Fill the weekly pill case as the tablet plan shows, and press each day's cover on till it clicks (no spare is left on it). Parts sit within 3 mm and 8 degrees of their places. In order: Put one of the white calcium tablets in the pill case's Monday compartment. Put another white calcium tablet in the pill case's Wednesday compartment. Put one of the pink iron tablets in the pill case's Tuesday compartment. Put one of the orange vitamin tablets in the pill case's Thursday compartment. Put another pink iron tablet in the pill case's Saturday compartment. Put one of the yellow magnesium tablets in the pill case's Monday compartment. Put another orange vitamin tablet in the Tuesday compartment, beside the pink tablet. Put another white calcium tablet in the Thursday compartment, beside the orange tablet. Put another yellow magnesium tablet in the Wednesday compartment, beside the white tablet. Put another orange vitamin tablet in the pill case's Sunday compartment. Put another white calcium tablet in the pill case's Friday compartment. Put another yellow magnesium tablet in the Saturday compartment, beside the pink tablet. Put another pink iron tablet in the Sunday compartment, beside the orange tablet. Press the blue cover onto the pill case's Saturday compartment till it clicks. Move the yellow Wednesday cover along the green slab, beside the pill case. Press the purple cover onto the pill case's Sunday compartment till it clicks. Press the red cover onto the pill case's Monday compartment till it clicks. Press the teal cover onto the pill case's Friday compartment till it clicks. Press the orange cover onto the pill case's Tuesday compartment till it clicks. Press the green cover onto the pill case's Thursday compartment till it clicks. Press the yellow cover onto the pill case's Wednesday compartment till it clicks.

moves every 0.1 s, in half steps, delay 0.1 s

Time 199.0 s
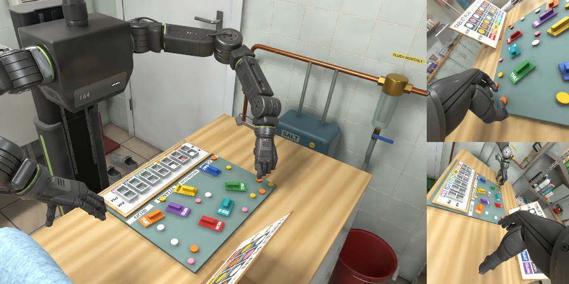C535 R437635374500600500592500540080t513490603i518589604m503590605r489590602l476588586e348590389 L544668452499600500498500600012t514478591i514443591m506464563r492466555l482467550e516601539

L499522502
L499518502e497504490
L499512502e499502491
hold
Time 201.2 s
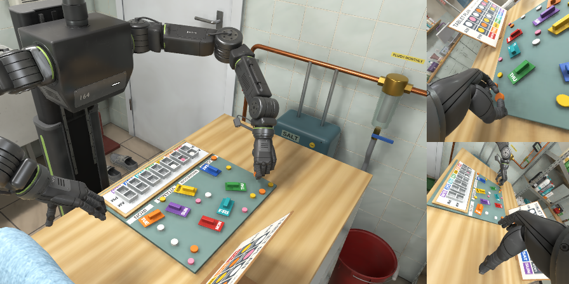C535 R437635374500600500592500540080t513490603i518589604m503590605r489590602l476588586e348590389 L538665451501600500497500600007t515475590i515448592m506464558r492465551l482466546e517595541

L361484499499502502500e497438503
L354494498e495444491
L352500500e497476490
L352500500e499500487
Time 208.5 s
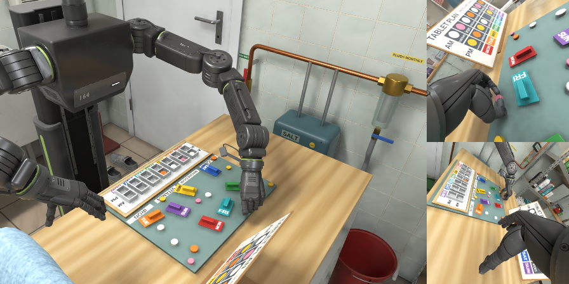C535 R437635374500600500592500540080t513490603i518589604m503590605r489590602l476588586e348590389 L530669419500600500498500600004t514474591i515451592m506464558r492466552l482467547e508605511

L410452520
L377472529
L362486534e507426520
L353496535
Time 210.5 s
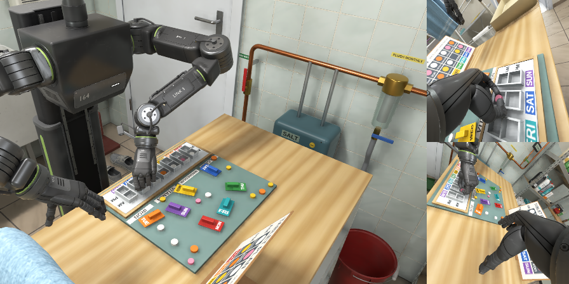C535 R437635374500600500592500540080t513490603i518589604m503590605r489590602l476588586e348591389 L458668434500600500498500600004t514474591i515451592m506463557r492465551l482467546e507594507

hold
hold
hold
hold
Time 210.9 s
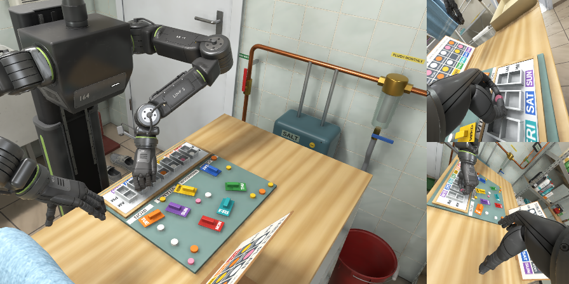C535 R437635374500600500592500540080t513490603i518589604m503590605r489590602l476588586e348591389 L458668434500600500498500600005t514474591i515451592m506463557r492465551l482467546e507595507

L497500503
hold
hold
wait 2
L499500502
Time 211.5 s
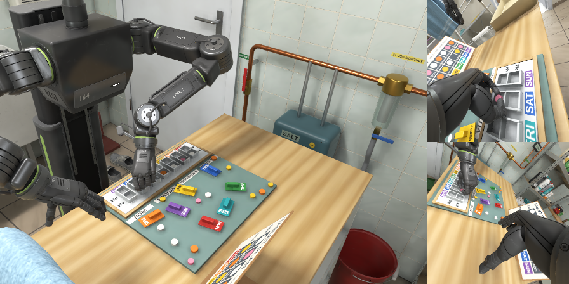C535 R437635374500600500592500540080t513490603i518589604m503590605r489590602l476588586e348591389 L458668434500600500498500600005t514474591i515451592m506463557r492465551l482467546e507595507

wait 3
L499500502500498500500t500499499i500501499
Lt500499500i500501500
Lt500501500i500499500
L500496504500498500500t500502500i500498500
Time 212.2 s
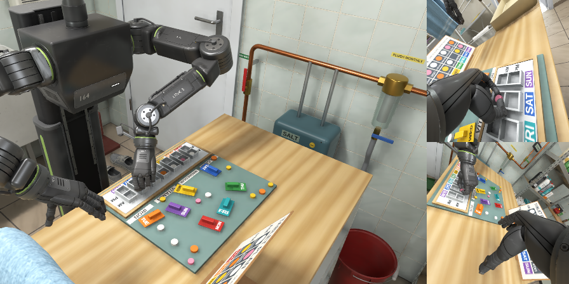C535 R437635374500600500592500540080t513490603i518589604m503590605r489590602l476588586e348591389 L458668434500600500497500600005t514475591i515451592m506463557r492465551l482467546e507595507

L513482510500500500500t500503500i500496500
L531468519500504500500t500503500i499496500
L564468534500508500500t500501500i499495500m500500502r500500502l500500501e525456557
L593476547500512500500t500499500m500500504l501501502
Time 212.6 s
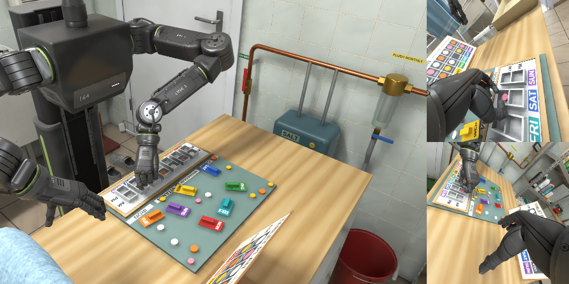C535 R437635374500600500592500540080t513490603i518589604m503590605r489590602l476588586e348591389 L462665436500600500499500600010t514478591i515447592m506463558r492465551l482467547e509591511

L613486557500514500500i500498500l501500503
L621494563500514500500m500500503r500500502l500500501
L623496564500514500500l500500501
L623498564500514500500l500500501e513468591
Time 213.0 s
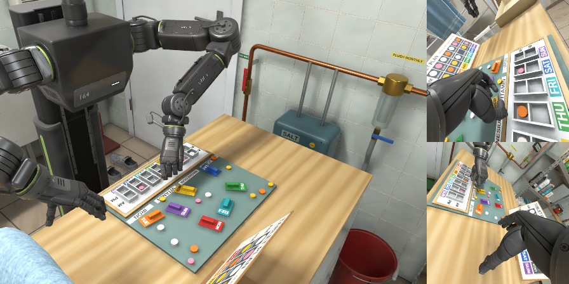C535 R437635374500600500592500540080t513490603i518589604m503590605r489590602l476588586e348590389 L481663445500600500507500600010t514476591i515445592m506463562r492465554l482467549e514585528

L624498562498514499500r500501501e512488595
L624498562498514499500e511514597
L624498562501516498500e509530592
L621500563501516498500r500500501e505538586
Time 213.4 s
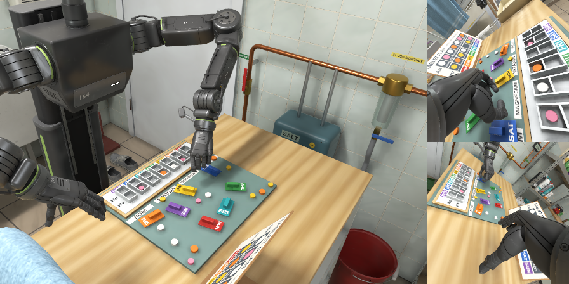C535 R437635374500600500592500540080t513490603i518589604m503590605r489590602l476588586e348590389 L501663455500600500515500599010t514476591i515445592m506463562r492466555l482467550e516585543

L616508561500516500500e502546572
L603518556500514500500
L574530540500510500500
L544538526
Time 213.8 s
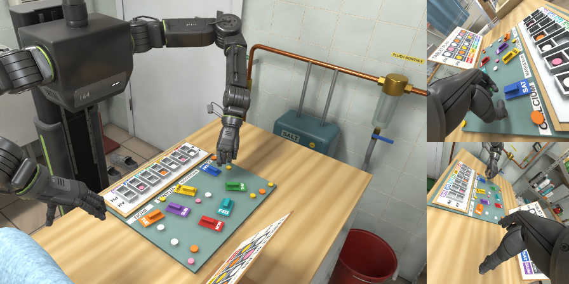C535 R437635374500600500592500540080t513490603i518589604m503590605r489590602l476588586e348590389 L518665464500600500522500598010t514476591i515445592m506463562r492466556l482467550e516592553

L519536512
L507528505
L501520503
L499518502
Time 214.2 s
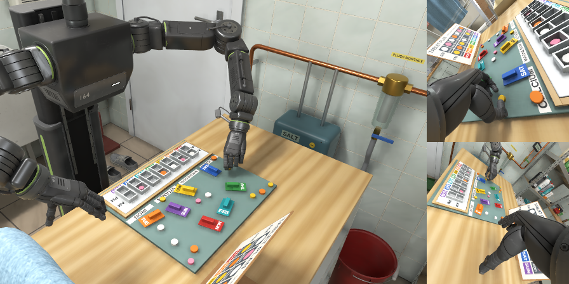C535 R437635374500600500592500540080t513490603i518589604m503590605r489590602l476588586e348590389 L521671465500600500523500597010t514476591i515445592m506463562r492466556l482467550e516596553

hold
hold
hold
hold
hold
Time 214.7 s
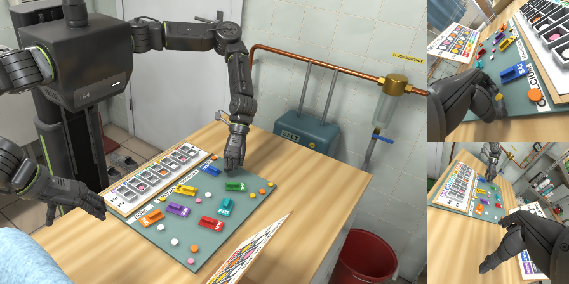C535 R437635374500600500592500540080t513490603i518589604m503590605r489590602l476588586e348590389 L521672465500600500523500597010t514476591i515445592m506463562r492466556l482467550e516597553

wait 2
L499500504t500495500i500505500
hold
Li500505500
hold
Lt500501499i500503499r500500499
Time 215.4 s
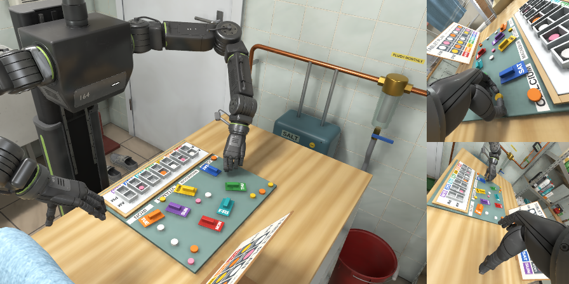C535 R437635374500600500592500540080t513490603i518589604m503590605r489590602l476588586e348590389 L521672465500600500523500597004t514473591i515449592m506463562r492466556l482467550e516597553

Li501503498m500500498r500500498l500500498
Lt501498498i501504498m500500497
L497494501r500500498
L494472504m500500498r500500498l500499498
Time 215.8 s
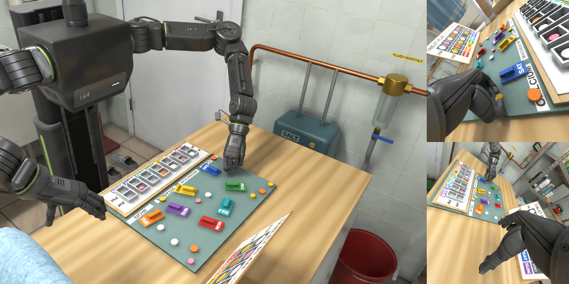C535 R437635374500600500592500540080t513490603i518589604m503590605r489590602l476588586e348590389 L521672465500600500523500597005t515474590i515450591m506463559r492466554l482467548e516597553

L484448509m500500498r500500498
L451442526500506500500e494460532
L411454545500510500500e491460546
L382472559500514500500e488466553
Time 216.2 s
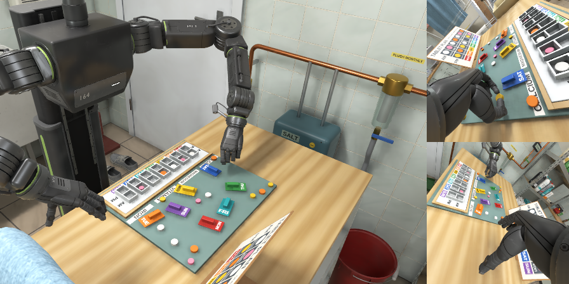C535 R437635374500600500592500540080t513490603i518589604m503590605r489590602l476588586e348590389 L515665468501600500525500597005t515474590i515450592m506463557r492466552l482466546e515591558

L369486565499514502500e486488557
L369496565499514502500e486506557
L377502561499514502500e487514549
L398508550500512500500
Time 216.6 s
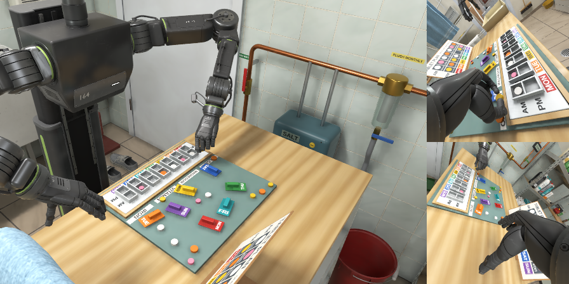C535 R437635374500600500592500540080t513490603i518589604m503590605r489590602l476588586e348590389 L495663478501600500532500595005t515474590i515450592m506463557r492466552l482466546e513590567

L423514536500510500500
L455518521
L477520510
L491518505501502503500
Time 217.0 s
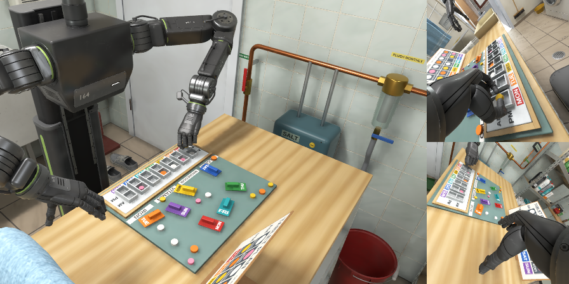C535 R437635374500600500592500540080t513490603i518589604m503590605r489590602l476588586e348590389 L485666482501600500536500593005t515474590i515450592m506463557r492466552l482466546e513593570

L497516503
hold
hold
L499502502
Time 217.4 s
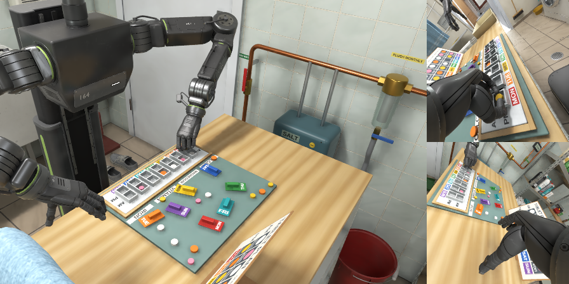C535 R437635374500600500592500540080t513490603i518589604m503590605r489590602l476588586e348590389 L485668483500600500537500593005t515474590i515450592m506463557r492466552l482466546e513593569

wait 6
L500500500
hold
hold
hold
L499500502500498500500t500498499i500502499
Lt500499500i500501500
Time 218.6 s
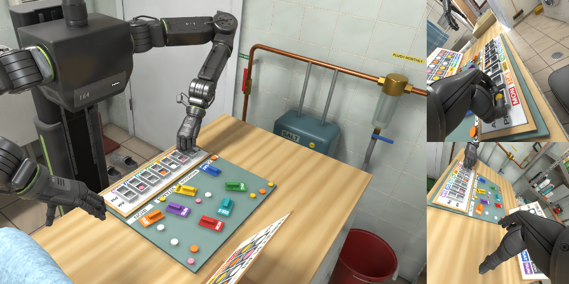C535 R437635374500600500592500540080t513490603i518589604m503590605r489590602l476588586e348590389 L485668482500600500537500593005t515474590i515450591m506463557r492466552l482466546e513594569

Lt500501500i500499500
L501498503500498500500i500498500
L513484499t500502500i500497500
L533470494t500503500i500497500
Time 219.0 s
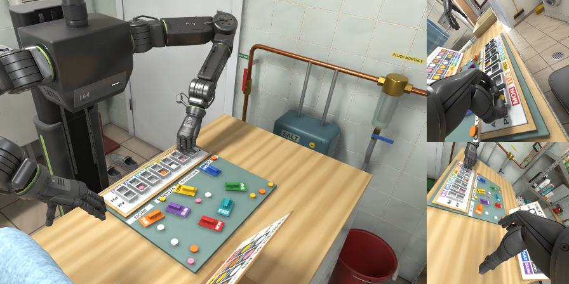C535 R437635374500600500592500540080t513490603i518589604m503590605r489590602l476588586e348590389 L486668482500600500536500593007t515475590i515448591m506463557r492466552l482466546e513593569

L566468485i499495500m500500502r500500501l500500501
L596478480498502499500m500500503r500500502l500501502
L611494475m500500504
L606512475r500500502l501501502e509508471
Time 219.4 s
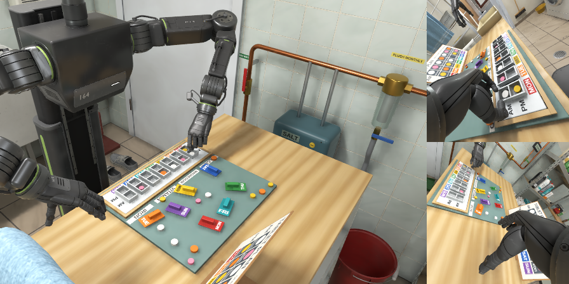C535 R437635374500600500592500540080t513490603i518589604m503590605r489590602l476588586e348590389 L499664479500600500536500593012t515478590i514444591m506463560r492466553l482467548e513592569

L580526482e509514471
L549536491r500500502l500500501
L520534497l500500501
L506528500
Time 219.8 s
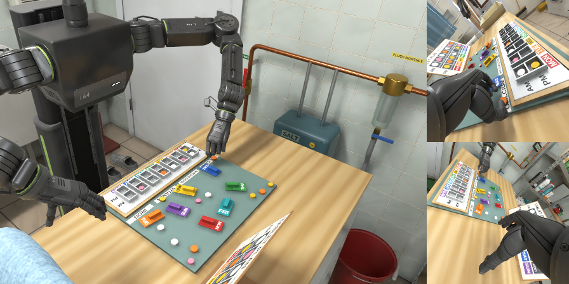C535 R437635374500600500592500540080t513490603i518589604m503590605r489590602l476588586e348590389 L509669477500600500537500593012t515478590i514443591m506463562r492466555l482467550e514594565

L502520501m499500501
L499518502
L499512502
hold
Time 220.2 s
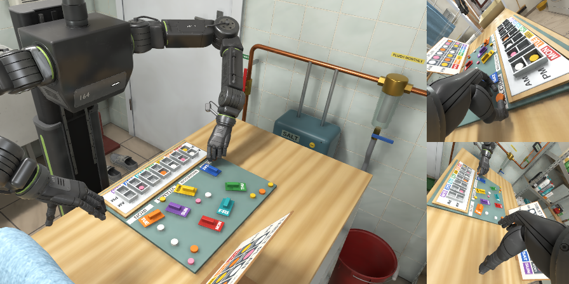C535 R437635374500600500592500540080t513490603i518589604m503590605r489590602l476588586e348590389 L509672477500600500536500593012t515478590i514443591m505463562r492466556l482467550e514596564

hold
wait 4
Lt500495500i501505500
L499498502500498500500
Li500505500
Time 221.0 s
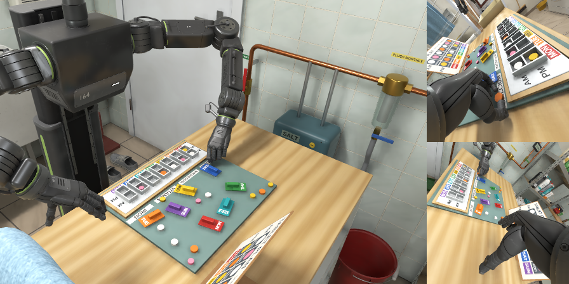C535 R437635374500600500592500540080t513490603i518589604m503590605r489590602l476588586e348590389 L509672477500600500536500593009t515475591i515446592m505463562r492466556l482467550e514596564

Lt500501500i499500500
Lt500500499i500502499m500500499r500500499l500500499
Lm500500497r500500497l500500498
Lt500499499i501503499
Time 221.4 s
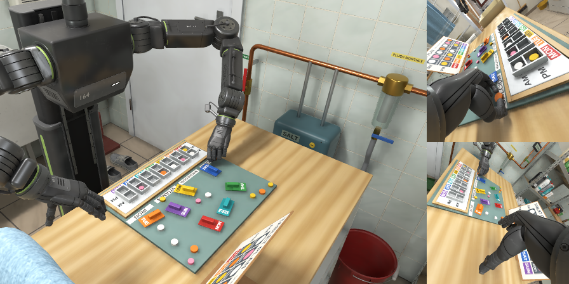C535 R437635374500600500592500540080t513490603i518589604m503590605r489590602l476588586e348590389 L510672477500600500536500593007t515475590i515447591m505463562r492466555l482467550e514596564

L499496504t500498499m500500497l500500498
L497476503r499500498l500499498
L490454498m500500498
L462444481i500503499
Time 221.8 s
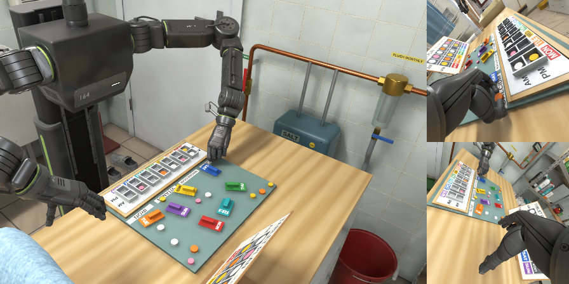C535 R437635374500600500592500540080t513490603i518589604m503590605r489590602l476588586e348590389 L509671477500600500536500593007t514475590i515448591m505463558r492466552l482467547e514595565

L430452466r500499499e506464468
L400468459e510460448
L383484465500502500500
L380494487
